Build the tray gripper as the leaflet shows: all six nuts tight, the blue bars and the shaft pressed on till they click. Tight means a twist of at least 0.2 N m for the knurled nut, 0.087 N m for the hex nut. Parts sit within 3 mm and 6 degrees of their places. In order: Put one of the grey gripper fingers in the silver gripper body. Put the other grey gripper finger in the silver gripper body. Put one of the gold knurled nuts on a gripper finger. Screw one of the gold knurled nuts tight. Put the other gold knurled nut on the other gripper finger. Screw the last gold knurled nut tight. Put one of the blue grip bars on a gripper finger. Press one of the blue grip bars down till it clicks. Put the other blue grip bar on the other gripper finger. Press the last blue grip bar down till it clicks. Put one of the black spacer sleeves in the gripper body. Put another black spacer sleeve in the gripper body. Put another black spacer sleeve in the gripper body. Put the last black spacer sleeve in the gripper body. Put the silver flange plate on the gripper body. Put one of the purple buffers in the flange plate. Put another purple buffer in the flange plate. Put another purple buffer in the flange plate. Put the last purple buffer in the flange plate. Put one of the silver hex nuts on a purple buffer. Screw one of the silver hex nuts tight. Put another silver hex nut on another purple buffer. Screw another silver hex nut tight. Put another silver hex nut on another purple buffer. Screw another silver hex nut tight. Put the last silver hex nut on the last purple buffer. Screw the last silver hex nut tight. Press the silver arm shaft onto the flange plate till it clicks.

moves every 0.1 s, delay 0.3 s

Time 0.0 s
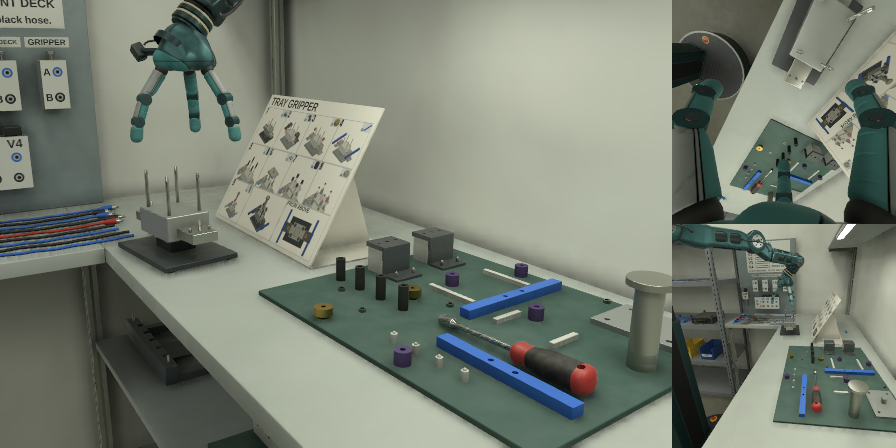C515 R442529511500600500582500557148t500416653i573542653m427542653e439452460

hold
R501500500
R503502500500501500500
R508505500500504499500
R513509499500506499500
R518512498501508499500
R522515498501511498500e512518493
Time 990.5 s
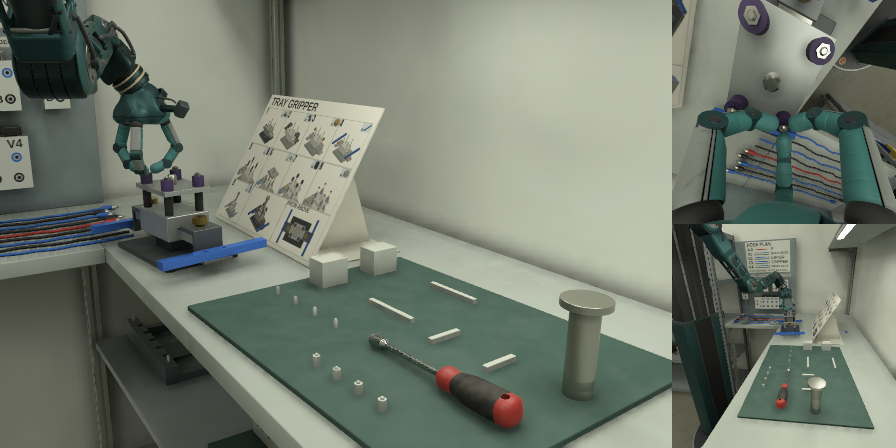C515 R415552541500600500415500447016t500484637i513508637m485508637e410502467

hold
R500490499i500500499m501499499
R500480499
R500475500
R500477500
R500486500
hold
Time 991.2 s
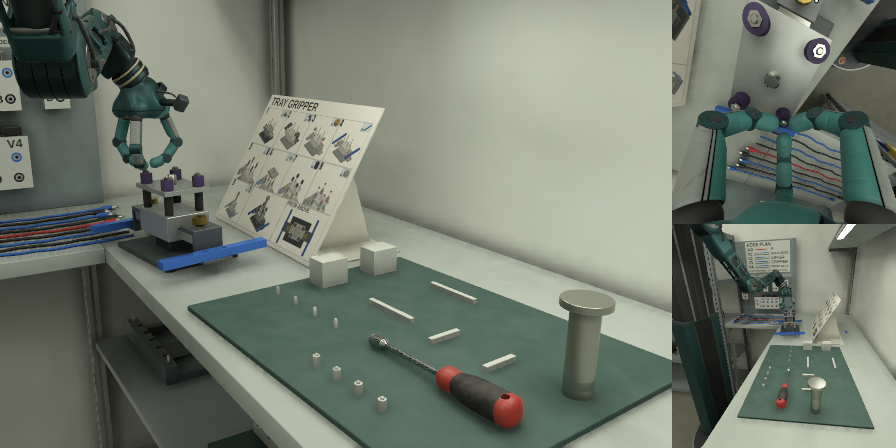C515 R415548541500600500415500447015t500484637i513508637m486508637e410502467

hold
Rm500500501
Rt500492507i507504507m493504507
Rt500474516i525514517m475514517
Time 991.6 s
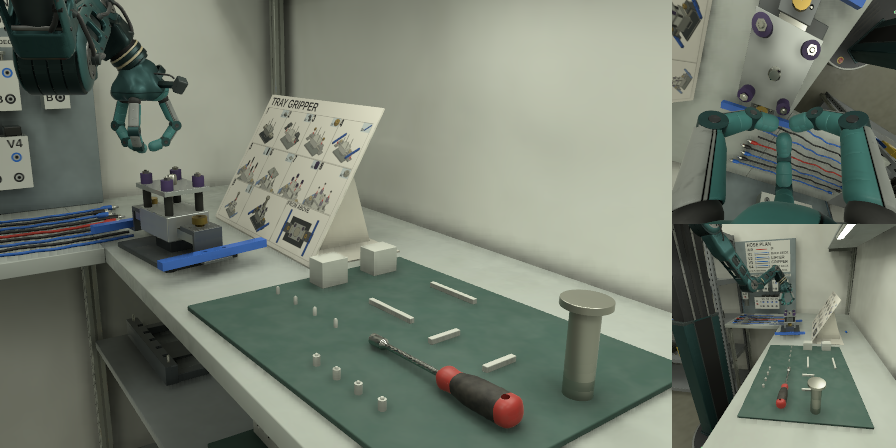C515 R415542541500600500415500447015t500484637i513508636m486508636e410501468

Rt500450517i545526518m455526517
Rt500446509i547527510m453527510
Rt500456500i538522500m462522500
hold
hold
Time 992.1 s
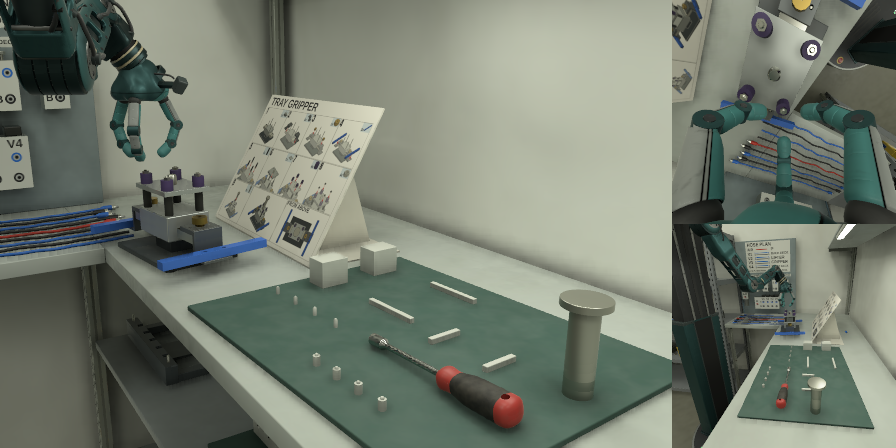C515 R415542541500600500415500447064t500460652i535520652m465520652e410501468

hold
Rt500499500
hold
R502500499t500506500i498499500m502499500
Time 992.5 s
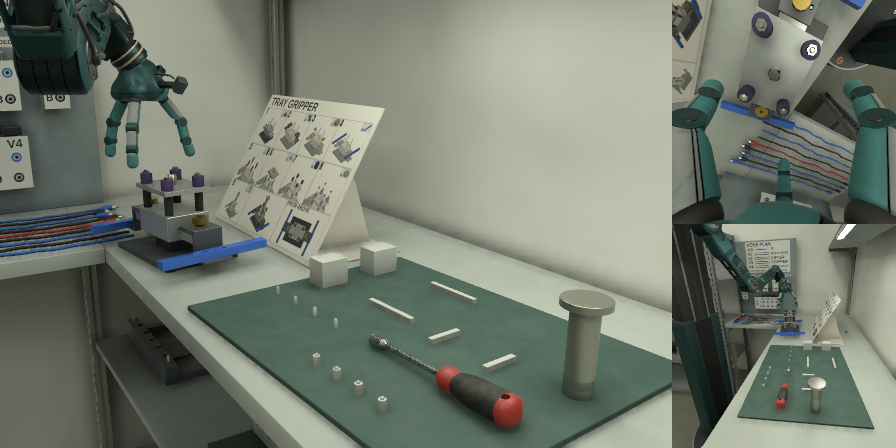C515 R415542541500600500415500447148t500416653i572541653m428541653e410501468

R509500494500502500500t500513500i493496500m507496500
R518500487500504500500i490494500m510494500
R531500478500507500500t500509500i490494500m510495500
R541500471500509500500t500506500i491495500m509495500
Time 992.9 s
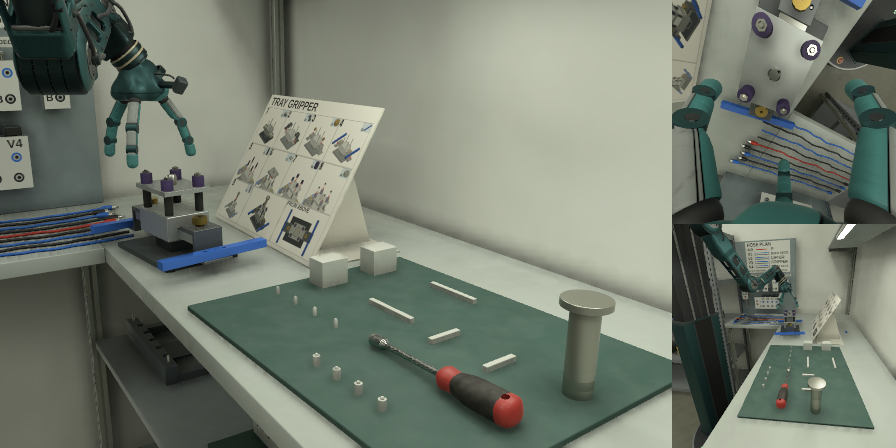C515 R416542541500600500415500447148t500416653i572542653m428542653e410501468

R547500466500511500500t500505500i491495500m509495500
R547500465500511500500t500505500i491495500m509495500
R548500465500511500500t500506500i491495500m509495500
R547499466499510499500t500507500i491495500m509495500
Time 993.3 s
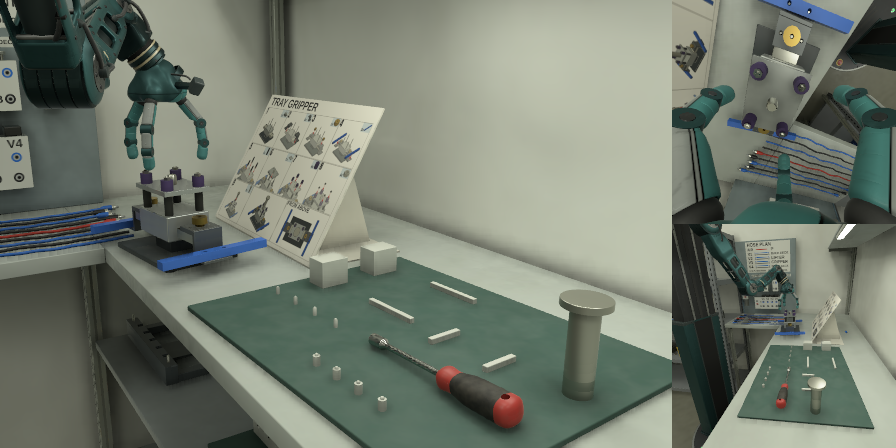C515 R427542532500600500411500455123t500430653i560535653m439535653e415506462

R547496466499511499500t500508500i490494500m510494500
R547492466499511499500t500508500i490494500m510494500
R546487466499512500500t500508500i496498500m504498500
R545483467499512500500t500508500i496498500m504498500
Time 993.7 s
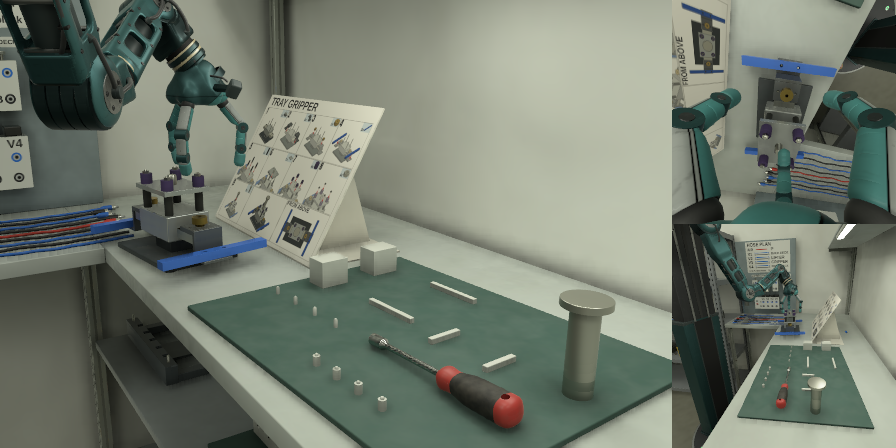C515 R447542518499600501405500469102t500437653i550529653m450529653e422511452

R544479467500512499500t500508500m503498500
R543477468500512499500t500502499i495497499m505497499
R543477468499512500500t500513498i480489495m520489495
R545478469499512500500t500501500i498499500m502499500
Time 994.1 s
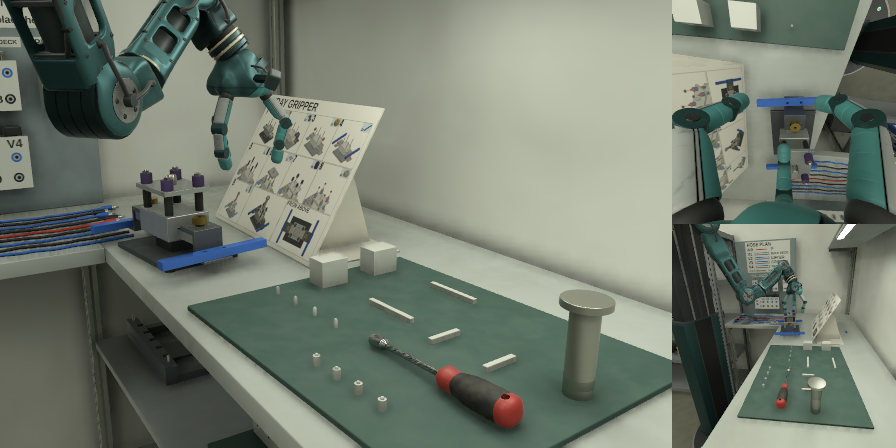C515 R466537504499600500401499486084t500447653i542524653m458524653e429512447

R547481470499511499500t500502501i504502501m496502501
R549486472499511499500t500497501
R551491474500510500500
R553495476500510500500
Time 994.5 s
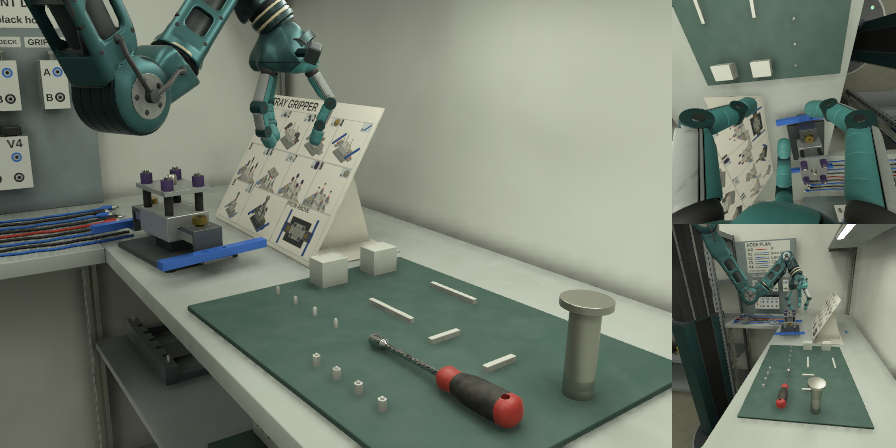C515 R484528490499600500400499503058t500457652i530517650m470517650e438511447

R554498477500509499500
R554499477499509499500
R555500478500509499500
R554500478500509499500
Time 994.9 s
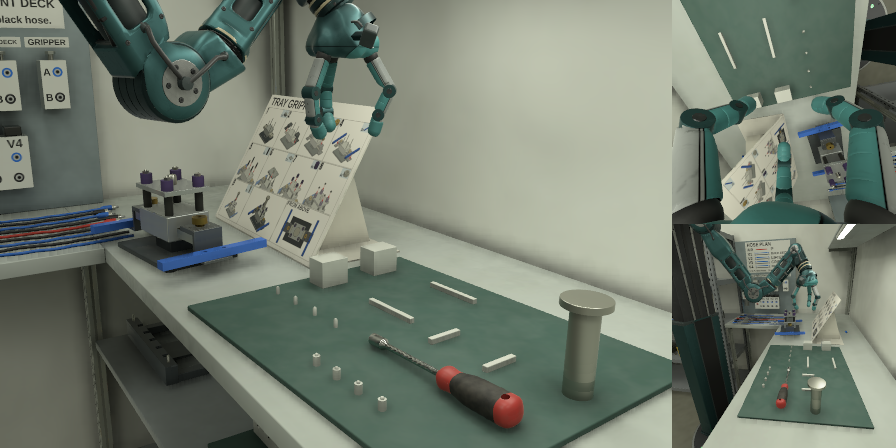C515 R505523479499600500402499518074t500454653i539523653m461523653e450506446

R552501476500510499500
R550503473500510499500
R543507469500509499500
R536510465500509499500
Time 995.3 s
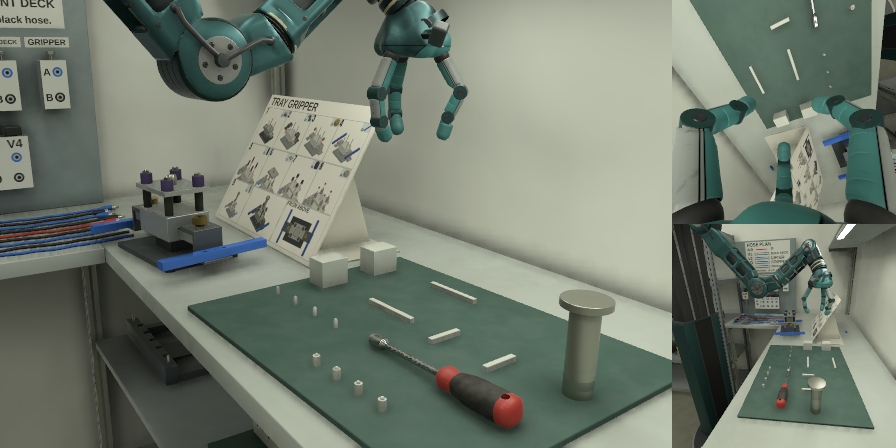C515 R527523469499600500405499531075t500454653i539523653m461523653e463500444

R528513461500508499500
R522515459500508499500
R516517458500508499500
R514517457500507499500
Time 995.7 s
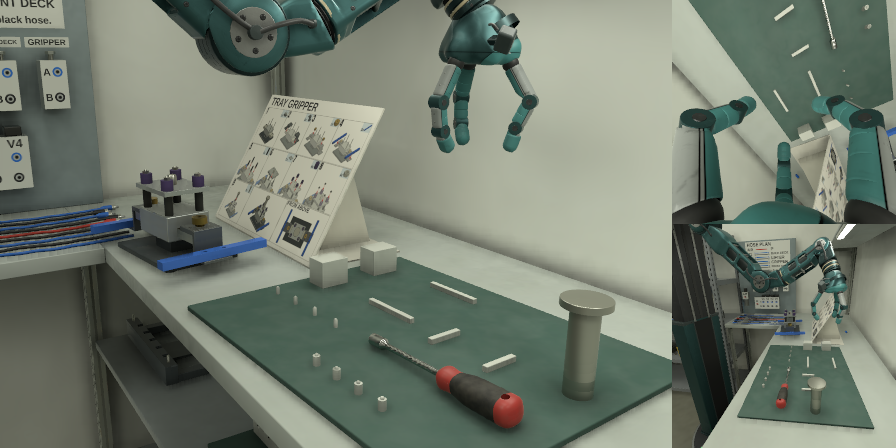C515 R546526456499600500410499543075t500454653i539523653m461523653e474493440

R512518457500507499500
R513517457500507499500
R513517458500507499500
R513517458499507500500
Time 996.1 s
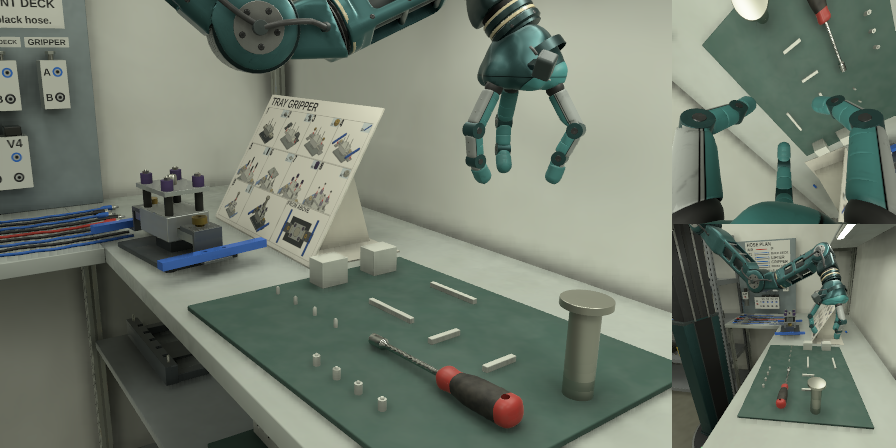C515 R553532439499600500415499553075t500454653i539523653m461523653e477493431

R512518457499507500500
R512517458500507499500
R511513465500506499500
R508510474500504500500
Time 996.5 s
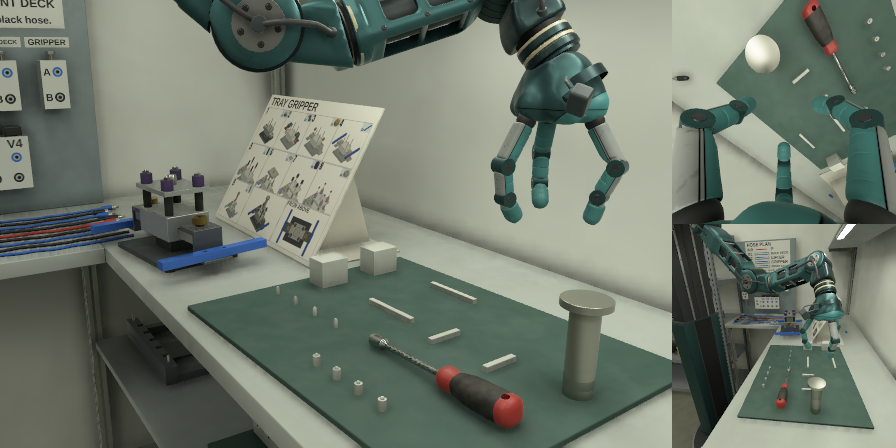C515 R558540421499600500421499561075t500454653i539523653m461523653e480492423

R504505487499502499500
R501502496499501499500
R500500501
hold
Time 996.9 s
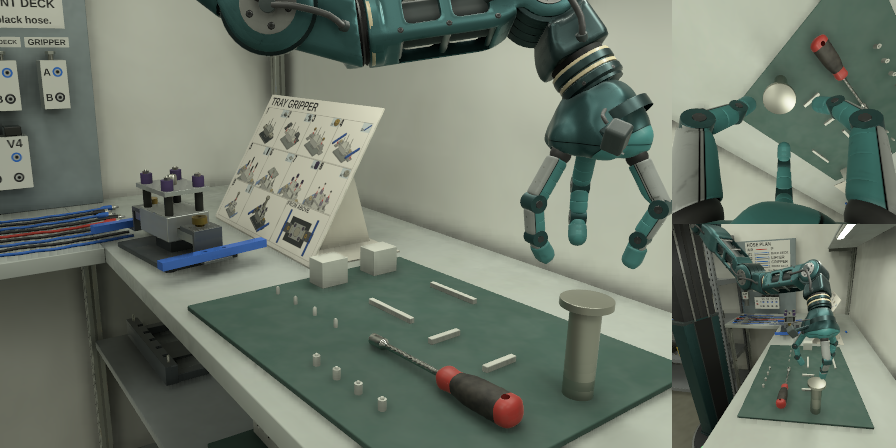C515 R563546406499600501426499568075t500454653i539523653m461523653e484487417

hold
hold
R501509500
R502519501
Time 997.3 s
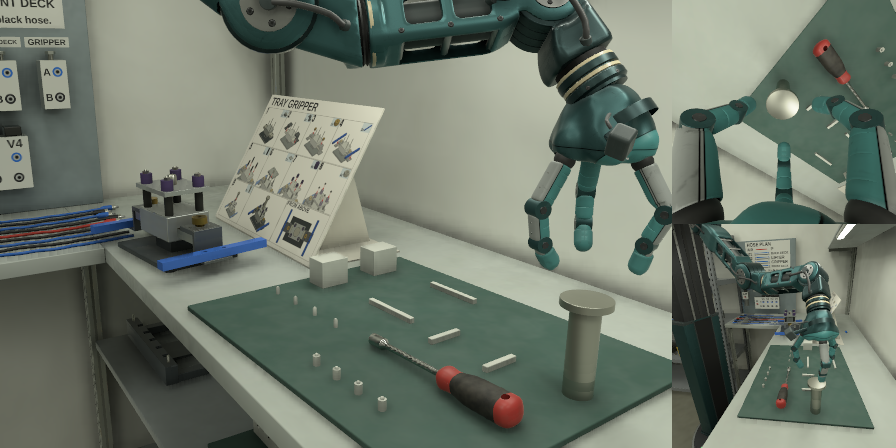C515 R563546405500600500427500568075t500454653i539523653m461523653e484487416

R502526502
R502526502
R501522501501500500500
R501515500
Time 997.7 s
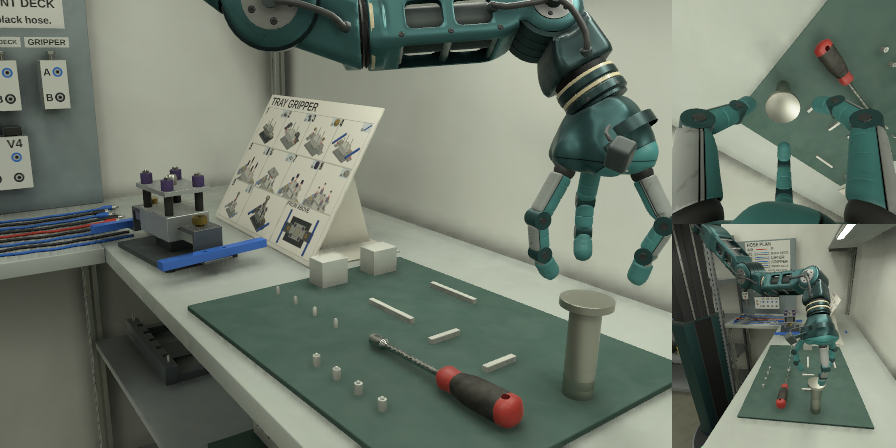C515 R563550405500600500427500568075t500454653i539523653m461523653e485487416

R500508499
hold
hold
hold
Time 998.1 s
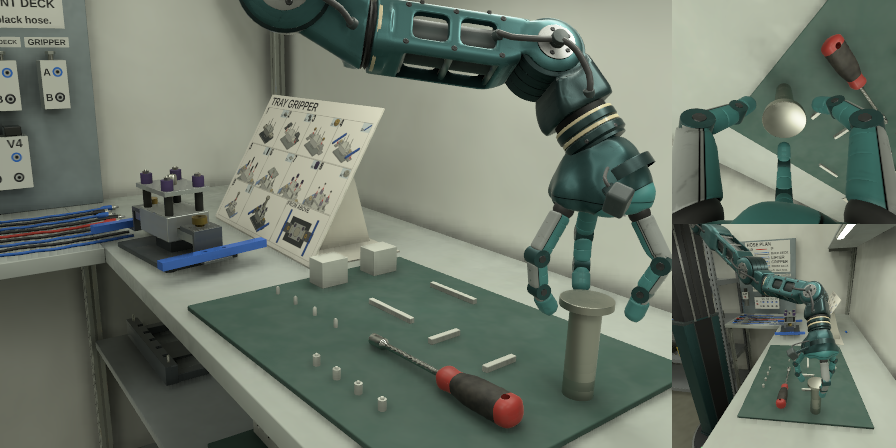C515 R564559406500600501427499568075t500454653i539523653m461523653e488482416

Rt500503500i497498500m503498500
Rt500505500i495497500m505497500
Rt500505500
Rt500505500i495497500m505497500
Rt500506500i495497500m505497500
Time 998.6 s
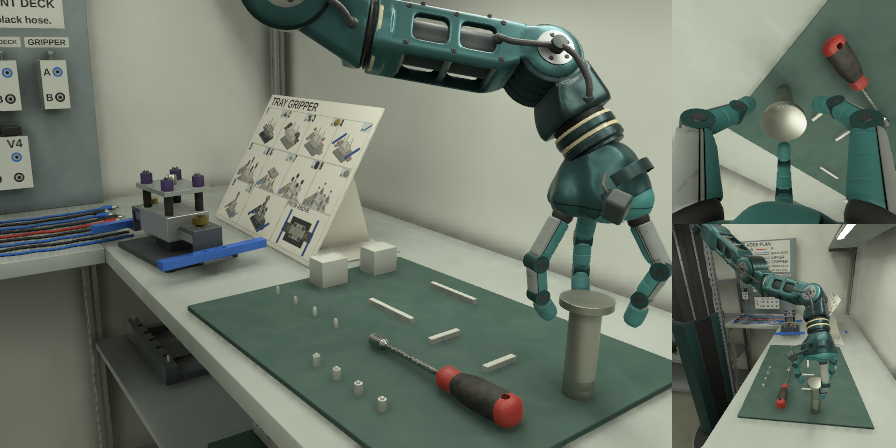C515 R564560405500600501427500568074t500455653i539523653m461523653e488482416

Rt500506500i495497500m505497500
Rt500506500i495497500m505497500
Rt500506500i495497500m505497500
Rt500506500i495497500m505497500
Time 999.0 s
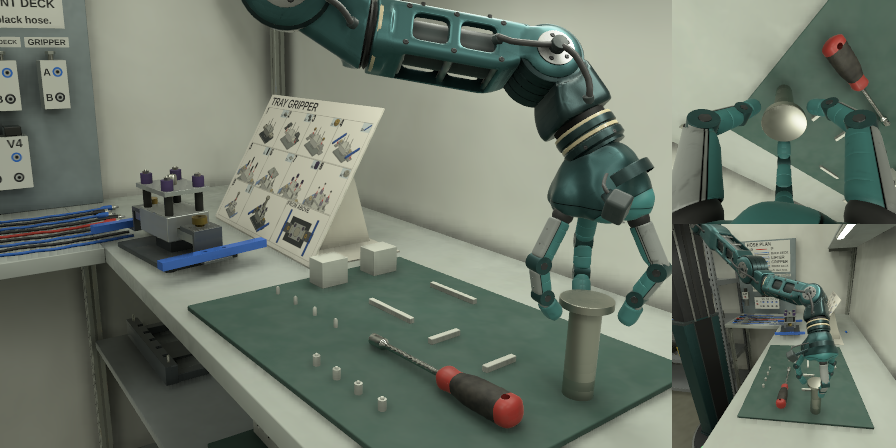C515 R564560405500600501427500568061t500461653i533519653m467519653e488482416

Rt500501499i498499499m501499499
Rt500507498i491495497m508495497
Rt500513495i484491493m516491493
Rt500517494i479488491m521488491
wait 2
Rm519489492
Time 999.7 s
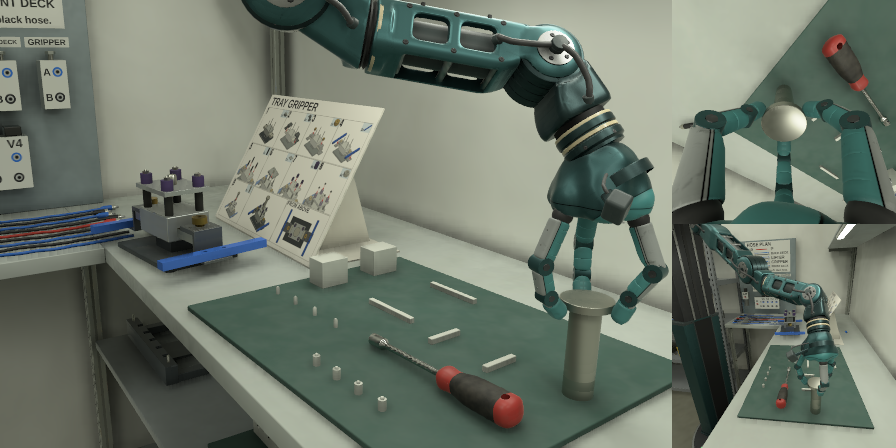C515 R564560405500600501427499568049t500467652i529517652m472516652e488482416

hold
R500498500
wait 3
R500491500
R499483501
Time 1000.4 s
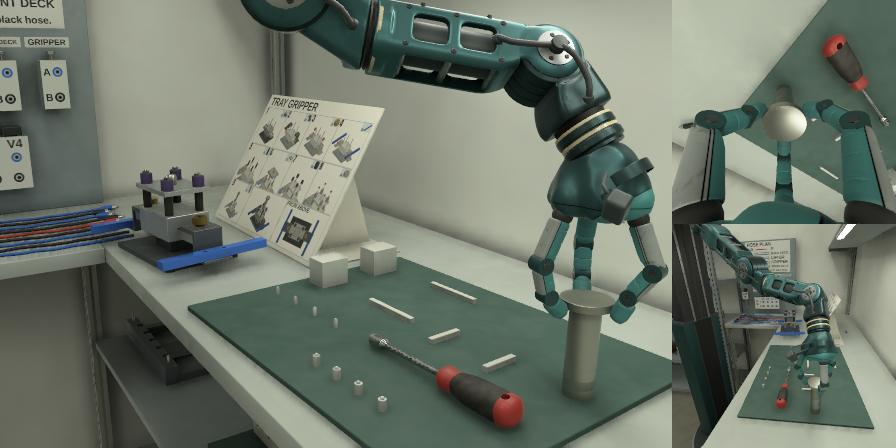C515 R564560405500600501427499568048t500468652i528516652m473516652e488482416

R498474504
R496467509500498500500
R493463522500496500500
R489465535500493501500
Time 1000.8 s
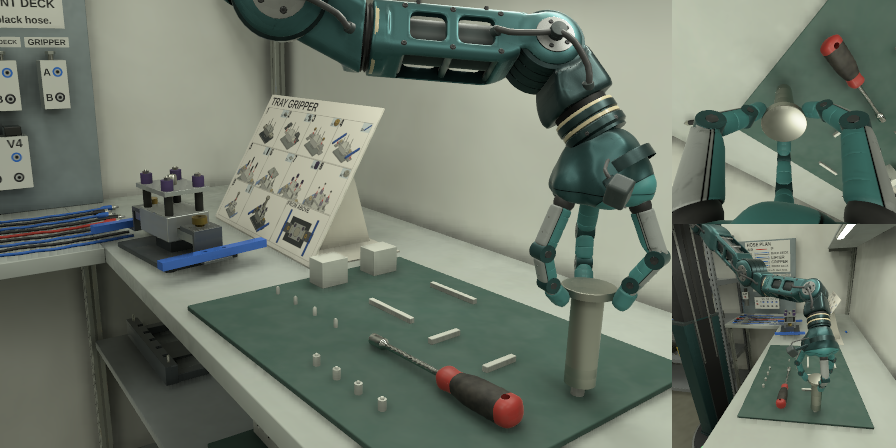C515 R564556406500600501427500568048t500468652i528516652m473516652e486485416

R487466544500492501500
R486466545500492500500
R486466545500492500500
R486465545500492501500
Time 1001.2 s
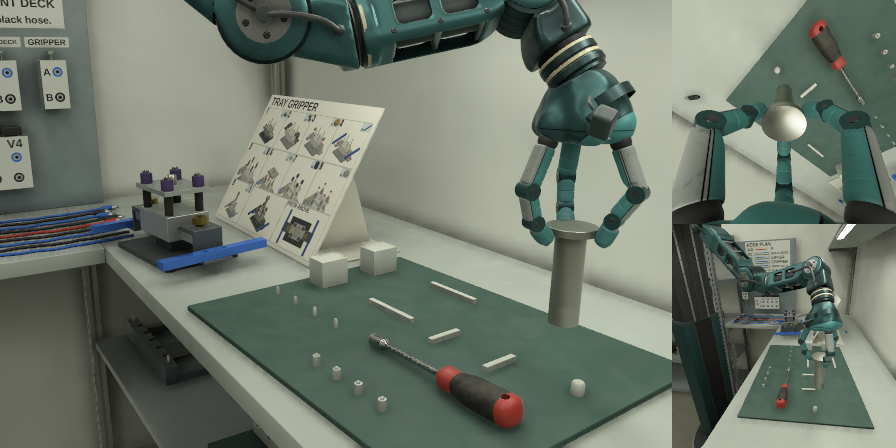C515 R561541416500600501422500563048t500468652i528516652m473516652e482490420

R486464544500491501500
R486465544500491501500
R486467545500492500500
R484468547500492500500
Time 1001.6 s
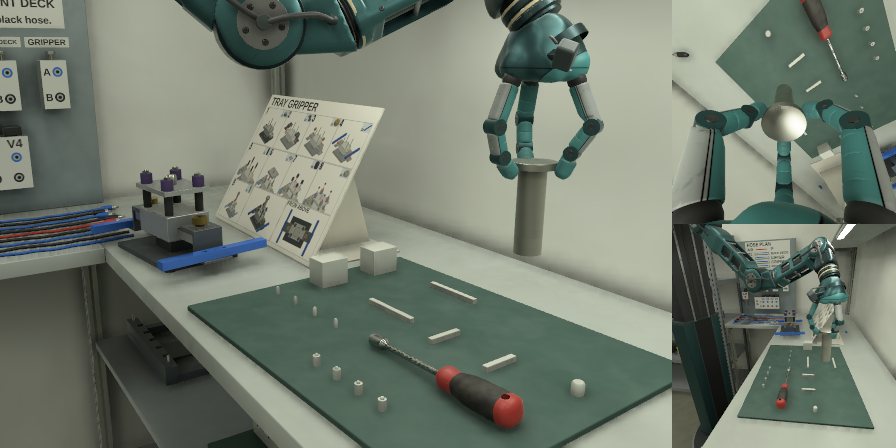C515 R555527435500600500416500554048t500468652i528516652m473516652e479491429

R481473548500491501500
R478478548501490501500
R474486549501490500500
R471491549500490500500
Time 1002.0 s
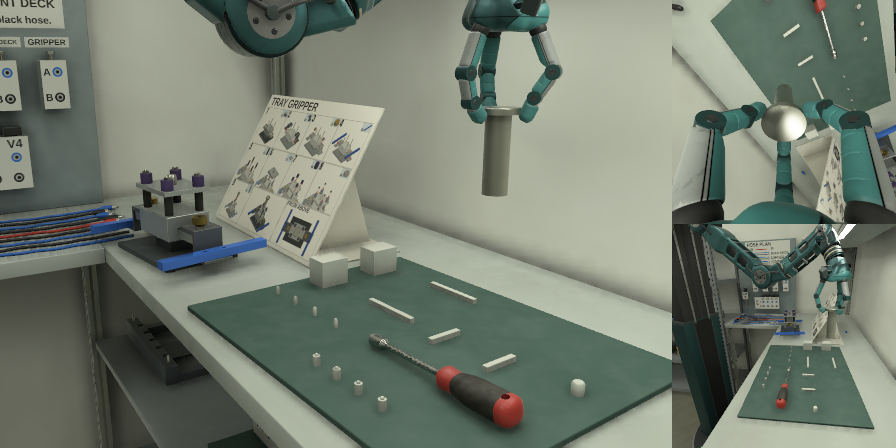C515 R549514454500600500410500543048t500468652i528516652m473516652e479489438

R470496548500489500500
R469498548500489500500
R468499547500489501500
R466499546501489500500
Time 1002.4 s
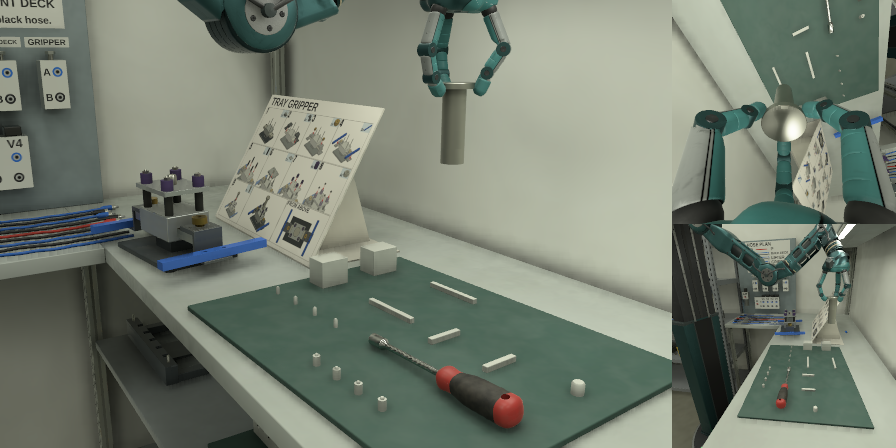C515 R538509474500600500404500529048t500468652i528516652m473516652e475487449

R461499540501489500500
R455499533501489499500
R449498523502489499500
R445499513503489498500
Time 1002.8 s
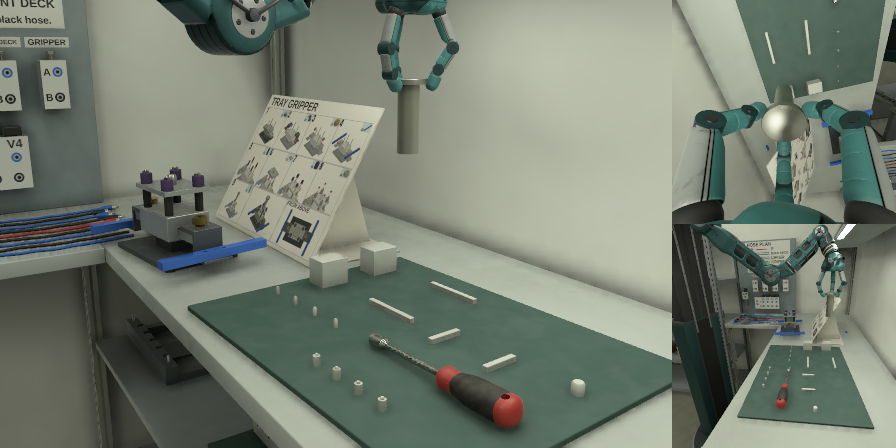C515 R525509494500600501401500514048t500468652i528516652m473516652e467488458

R442499504504490497500
R442499498505490496500
R442499496506490495500
R442500496506490496500
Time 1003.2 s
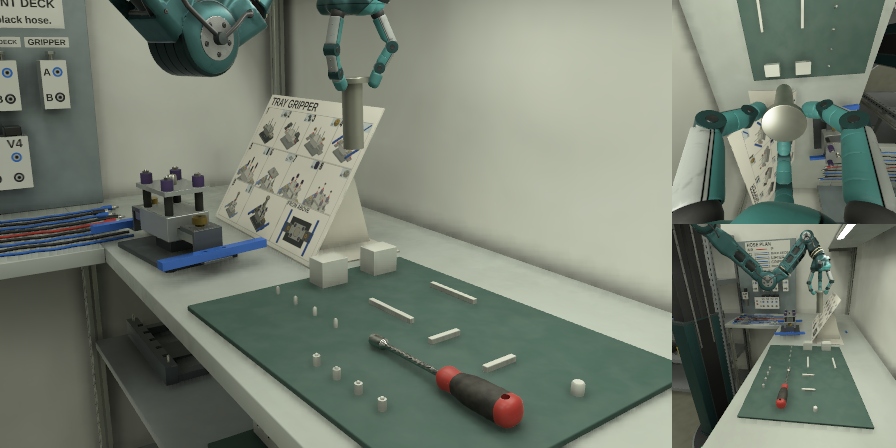C515 R503509503503600504400503498048t500468652i528516652m473516652e456495462

R443500498505490497500
R445501502504490498500
R448502509503490500500
R451504516501490501500
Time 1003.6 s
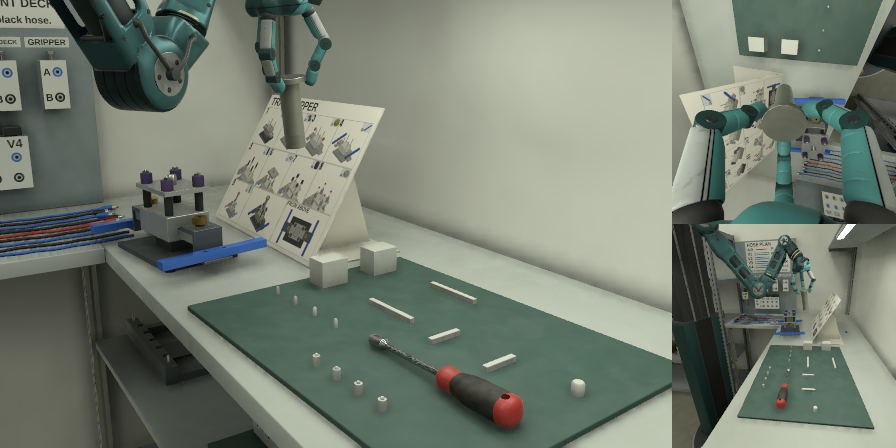C515 R479508502509599513402511484048t500468652i528516652m473516652e440505457

R457505523499490502500
R461505528498490502500
R466505532497491502500
R468507534495491502500
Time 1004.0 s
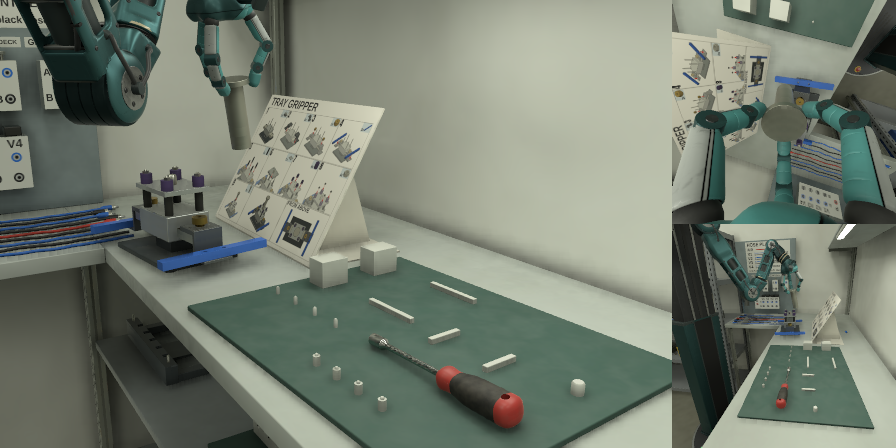C515 R458510507508598517405513471048t500468652i528516652m473516652e428509454

R469507534494491503500
R469506534494490502500
R469506534494491502500
R469506533493491501500
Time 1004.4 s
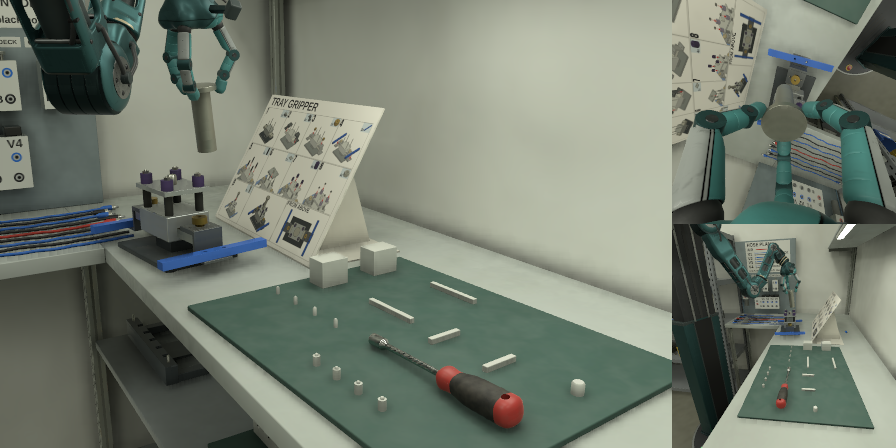C515 R444513520503599512410508458048t500468652i528516652m473516652e422506460

R475504527495493501500
R482503520497495501500
R491501510
hold
